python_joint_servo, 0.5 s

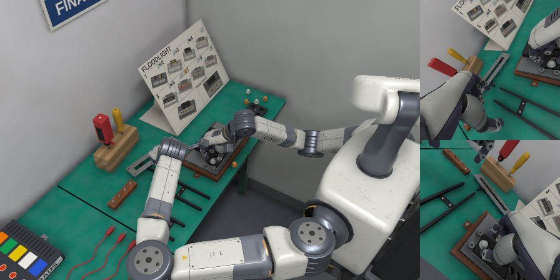R joints 41 12 -43 107 21 -93 31, 548 -12 68, 0 0 -100, 94 34 0, 15, tips 15 26 125, 15 69 125, 7 44 74, -10 40 66, -21 39 59. L joints 86 52 -85 108 67 -61 36, 579 167 143, 0 0 -100, -91 42 0, 44, tips 15 -6 124, 15 -87 125, 6 -43 75, -10 -40 66, -21 -39 59. Torso joints 618. Base. Camera -15 653 1068, 45 -52 -72, -75 -66 0
right.servo_j([0.711, 0.217, -0.750, 1.865, 0.374, -1.631, 0.534])
right.gripper.move(0.015)
right.move_thumb(0.015, 0.026, 0.125)
right.move_index(0.015, 0.069, 0.125)
right.move_middle(0.007, 0.044, 0.074)
right.move_ring(-0.010, 0.040, 0.066)
right.move_little(-0.021, 0.039, 0.059)
left.servo_j([1.494, 0.902, -1.476, 1.883, 1.176, -1.073, 0.628])
left.gripper.move(0.044)
left.move_thumb(0.015, -0.006, 0.124)
left.move_index(0.015, -0.087, 0.125)
left.move_middle(0.006, -0.043, 0.075)
left.move_ring(-0.010, -0.040, 0.066)
left.move_little(-0.021, -0.039, 0.059)
torso.move(0.618)
base.move(0.000, 0.000, 0.000)

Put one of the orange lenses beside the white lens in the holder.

right.servo_j([0.669, 0.391, -0.616, 1.972, 0.547, -1.619, 0.403])
right.move_index(0.015, 0.068, 0.125)
right.move_middle(0.007, 0.044, 0.073)
right.move_ring(-0.010, 0.040, 0.065)
left.move_thumb(0.015, -0.007, 0.124)
